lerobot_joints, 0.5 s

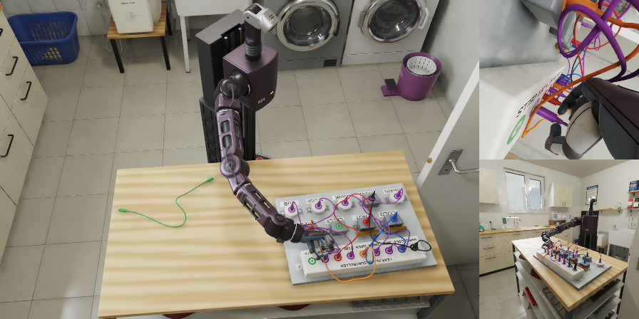R joints 65 43 -48 41 124 -39 -146, 730 -358 92, 92 -19 -34, 21 98 2, 8, tips 14 24 90, 15 53 92, 5 37 54, -9 36 47, -19 35 43. Torso joints 632. Base. Camera 984 -978 1427, -44 42 -79, 71 70 -3
{"j1.pos": 64.6, "j2.pos": 42.6, "j3.pos": -48.2, "j4.pos": 41.0, "j5.pos": 124.3, "j6.pos": -38.7, "j7.pos": -145.9, "grip.pos": 10, "thumb_x.pos": 13.9, "thumb_y.pos": 24.4, "thumb_z.pos": 89.8, "index_x.pos": 14.7, "index_y.pos": 52.7, "index_z.pos": 91.7, "middle_x.pos": 5.4, "middle_y.pos": 36.9, "middle_z.pos": 54.2, "ring_x.pos": -8.7, "ring_y.pos": 36.3, "ring_z.pos": 47.4, "little_x.pos": -18.6, "little_y.pos": 34.7, "little_z.pos": 42.9, "t1.pos": 631.6, "forward.pos": 0.0, "left.pos": 0.0, "turn_left.pos": 0.0}

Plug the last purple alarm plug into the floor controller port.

{"j1.pos": 65.0, "j2.pos": 43.0, "j3.pos": -49.0, "j4.pos": 41.8, "j5.pos": 124.5, "j6.pos": -38.4, "j7.pos": -145.1, "grip.pos": 10, "thumb_x.pos": 14.0, "thumb_y.pos": 24.3, "thumb_z.pos": 89.9, "index_x.pos": 14.5, "index_y.pos": 53.7, "index_z.pos": 91.6, "middle_x.pos": 5.4, "middle_y.pos": 36.6, "middle_z.pos": 61.7, "ring_x.pos": -8.6, "ring_y.pos": 33.9, "ring_z.pos": 54.9, "little_x.pos": -17.6, "little_y.pos": 33.2, "little_z.pos": 48.7, "t1.pos": 631.7, "forward.pos": 0.2, "left.pos": 0.1, "turn_left.pos": 0.0}
